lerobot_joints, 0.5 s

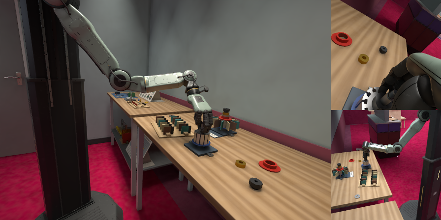R joints -52 31 70 -37 -90 80, 569 425 111, 5 6 -100, 86 -50 1, 25, tips 19 32 149, 30 77 150, 8 75 150, -14 52 67. Torso joints 768. Base. Camera 923 -235 372, -66 71 -24, 73 69 6
{"j1.pos": -51.7, "j2.pos": 30.7, "j3.pos": 69.7, "j4.pos": -36.8, "j5.pos": -90.0, "j6.pos": 79.9, "grip.pos": 22, "thumb_x.pos": 19.1, "thumb_y.pos": 32.1, "thumb_z.pos": 148.6, "index_x.pos": 30.2, "index_y.pos": 77.3, "index_z.pos": 149.8, "middle_x.pos": 7.9, "middle_y.pos": 75.0, "middle_z.pos": 149.7, "ring_x.pos": -13.6, "ring_y.pos": 52.2, "ring_z.pos": 67.5, "t1.pos": 767.8, "forward.pos": 0.0, "left.pos": 0.0, "turn_left.pos": 0.0}

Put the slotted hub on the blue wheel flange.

{"j1.pos": -51.8, "j2.pos": 30.9, "j3.pos": 69.4, "j4.pos": -36.8, "j5.pos": -89.9, "j6.pos": 80.0, "grip.pos": 25, "thumb_x.pos": 18.8, "thumb_y.pos": 29.9, "thumb_z.pos": 148.7, "index_x.pos": 30.3, "index_y.pos": 79.2, "index_z.pos": 150.0, "middle_x.pos": 7.8, "middle_y.pos": 76.8, "middle_z.pos": 149.9, "ring_x.pos": -13.5, "ring_y.pos": 52.3, "ring_z.pos": 67.5, "t1.pos": 767.8, "forward.pos": -0.2, "left.pos": 0.0, "turn_left.pos": 0.0}
